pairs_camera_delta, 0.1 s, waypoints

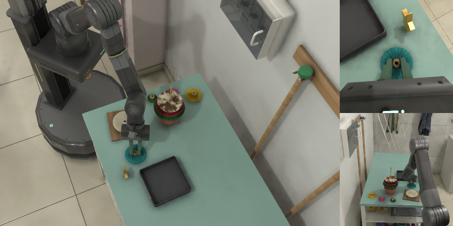R -140 156 1539, -5 83 55, -100 -4 -4, 20. Base. Camera 1454, 5 -49 -87

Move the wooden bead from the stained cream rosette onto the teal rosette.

position x=+0 y=+2 z=+3 rotation rx=-0.1 ry=+0.1 rz=-0.1 grip=-3 | base forward=+0 left=+0 turn_left=+0.0
